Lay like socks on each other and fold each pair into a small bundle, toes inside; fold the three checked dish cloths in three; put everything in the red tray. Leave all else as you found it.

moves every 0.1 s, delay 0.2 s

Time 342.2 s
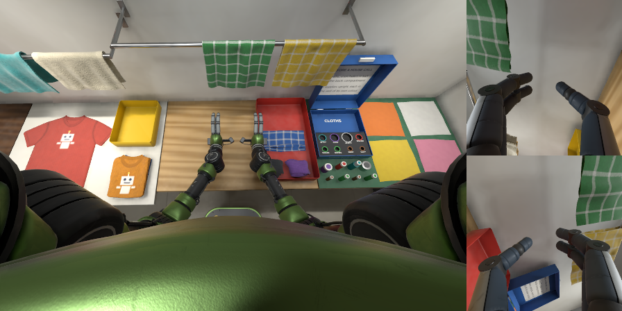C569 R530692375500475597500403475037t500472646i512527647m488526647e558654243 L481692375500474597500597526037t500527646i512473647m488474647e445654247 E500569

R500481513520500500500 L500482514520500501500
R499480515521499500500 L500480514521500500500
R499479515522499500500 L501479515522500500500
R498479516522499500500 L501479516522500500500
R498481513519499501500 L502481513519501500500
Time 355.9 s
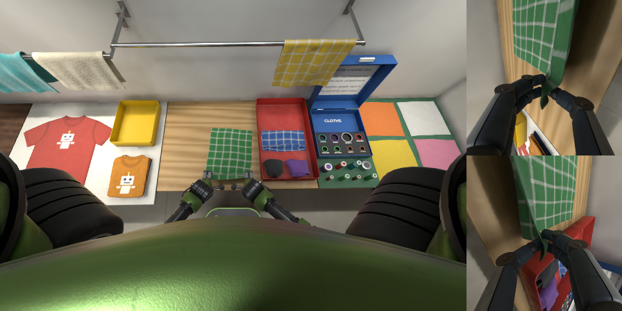C569 R520733313500567574500426567000t500494645i512504648m488504647e577649228 L470733313500567574500574433000t500503642i512494645m488493645e425647220 E500569

R501528479491500500500 L501527479491500500500
R500519485 L500519485
R500510492
hold
hold
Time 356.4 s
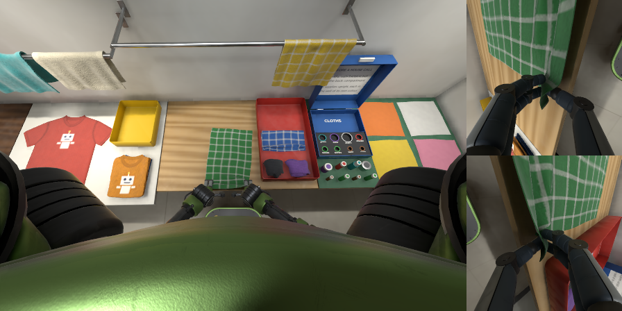C569 R520746304500576565500435576000t500494645i512504648m488504647e577650231 L470745304500576565500565424000t500503642i512494645m488493645e425648222 E500569

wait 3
L501500500
R500500501
hold
L500500500
hold
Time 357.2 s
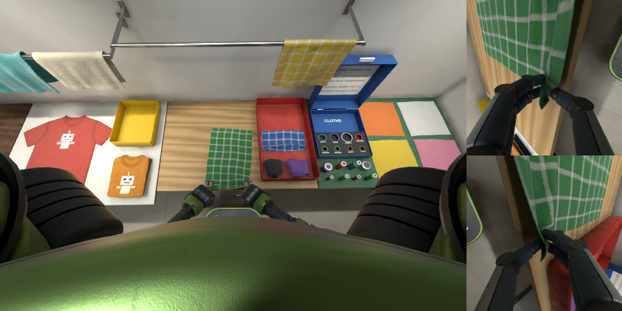C569 R520746304500576565500435576000t500494645i512504648m488504647e577650231 L470746303500576565500565424000t500503642i512494645m488493645e425648222 E500569

hold
R499500495
R499500491 L499500499499500500500
R498500488499499500500
R498500488t500519490 L499500499
R499500491t500513493i500487493m500489494 Lt500493497i500507497m500508497
R499500494t500504497i500496496m500497497 L499499499t500504501i500499500m500499500
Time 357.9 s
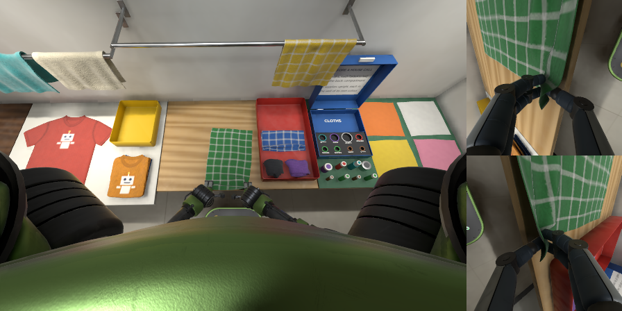C569 R520746301500576565500435576000t500494645i512504648m488504647e578650231 L470746303500577564500564423000t500503642i512494645m488493645e425648222 E500569

R500499497t500492500i500509498m500509499 L500499498499500500500t500511503i500493501m500494501
R500499498499500500500t500496501i500504499m500504500 Lt500512503i500492501m500493501
R500499498t500487501i500512499m500512500 L500499499t500513502i500490501m500490501
Rt500494501i500506500m500505500 L500499499t500506501i500494501m500494501
R500499499t500490500i500510500m500510500 L500499499499500500500t500506500i500494500m500493500
